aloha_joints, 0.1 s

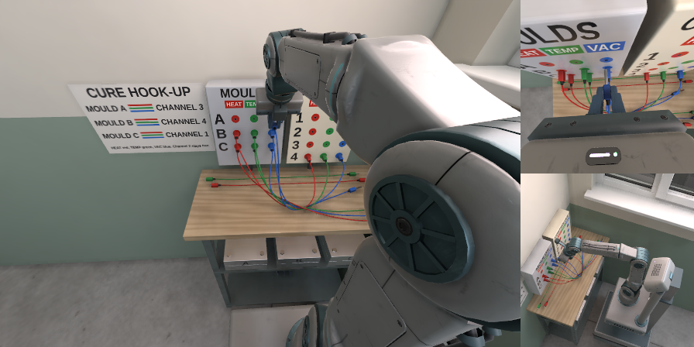R joints 17 -4 27 96 -4 59 11, 528 75 279, 49 0 -87, 1 -100 0, 13. Torso joints 319. Base. Camera 8 145 539, 76 -4 -65, -6 -100 0
[0.301, -0.068, 0.472, 1.674, -0.062, 1.022, 0.188, 0.12, 0.319, 0.000, 0.000, 0.000]

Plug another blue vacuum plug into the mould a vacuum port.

[0.301, -0.053, 0.474, 1.672, -0.075, 1.013, 0.204, 0.00, 0.319, 0.000, 0.000, 0.000]
